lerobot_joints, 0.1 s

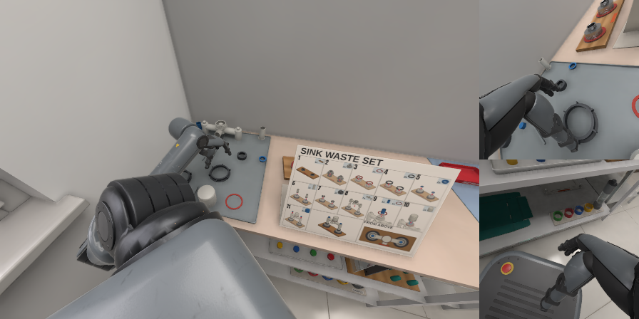R joints -15 13 -32 54 -149 17 -162, 190 -66 437, -37 37 -85, 90 -9 -43, 96, tips 17 -13 122, 29 106 123, 6 107 125, -18 107 121. L joints -36 25 41 137 50 -78 -3, 307 514 926, 1 0 -100, -98 -18 -1, 96, tips 17 13 122, 29 -106 124, 6 -107 125, -13 -40 67. Torso joints 664. Base. Head 54 46. Camera 97 65 1420, 41 56 -72, 81 -59 0
{"right_j1.pos": -15.2, "right_j2.pos": 12.8, "right_j3.pos": -31.8, "right_j4.pos": 53.6, "right_j5.pos": -149.2, "right_j6.pos": 16.7, "right_j7.pos": -162.4, "right_grip.pos": 100, "right_thumb_x.pos": 16.9, "right_thumb_y.pos": -12.7, "right_thumb_z.pos": 121.9, "right_index_x.pos": 29.1, "right_index_y.pos": 106.0, "right_index_z.pos": 123.5, "right_middle_x.pos": 5.6, "right_middle_y.pos": 107.1, "right_middle_z.pos": 124.6, "right_ring_x.pos": -18.0, "right_ring_y.pos": 106.9, "right_ring_z.pos": 121.1, "left_j1.pos": -35.5, "left_j2.pos": 25.5, "left_j3.pos": 40.8, "left_j4.pos": 136.7, "left_j5.pos": 50.1, "left_j6.pos": -77.7, "left_j7.pos": -3.4, "left_grip.pos": 100, "left_thumb_x.pos": 16.7, "left_thumb_y.pos": 13.0, "left_thumb_z.pos": 121.8, "left_index_x.pos": 29.0, "left_index_y.pos": -105.7, "left_index_z.pos": 123.5, "left_middle_x.pos": 5.6, "left_middle_y.pos": -106.9, "left_middle_z.pos": 124.8, "left_ring_x.pos": -13.1, "left_ring_y.pos": -40.3, "left_ring_z.pos": 66.7, "t1.pos": 663.9, "forward.pos": 0.0, "left.pos": 0.0, "turn_left.pos": 0.0, "pan.pos": 54.0, "tilt.pos": 45.8}

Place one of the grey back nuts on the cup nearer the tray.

{"right_j1.pos": -15.2, "right_j2.pos": 12.8, "right_j3.pos": -31.8, "right_j4.pos": 53.6, "right_j5.pos": -149.1, "right_j6.pos": 16.7, "right_j7.pos": -162.4, "right_grip.pos": 100, "right_thumb_x.pos": 16.8, "right_thumb_y.pos": -12.7, "right_thumb_z.pos": 121.9, "right_index_x.pos": 29.1, "right_index_y.pos": 105.9, "right_index_z.pos": 123.5, "right_middle_x.pos": 5.6, "right_middle_y.pos": 107.0, "right_middle_z.pos": 124.6, "right_ring_x.pos": -18.0, "right_ring_y.pos": 106.8, "right_ring_z.pos": 121.1, "left_j1.pos": -36.1, "left_j2.pos": 22.0, "left_j3.pos": 35.7, "left_j4.pos": 134.4, "left_j5.pos": 43.3, "left_j6.pos": -72.7, "left_j7.pos": -3.3, "left_grip.pos": 100, "left_thumb_x.pos": 16.8, "left_thumb_y.pos": 13.0, "left_thumb_z.pos": 122.0, "left_index_x.pos": 29.5, "left_index_y.pos": -106.0, "left_index_z.pos": 123.9, "left_middle_x.pos": 5.6, "left_middle_y.pos": -107.1, "left_middle_z.pos": 124.7, "left_ring_x.pos": -13.3, "left_ring_y.pos": -40.1, "left_ring_z.pos": 66.6, "t1.pos": 664.0, "forward.pos": 0.0, "left.pos": 0.0, "turn_left.pos": 0.0, "pan.pos": 53.9, "tilt.pos": 45.8}
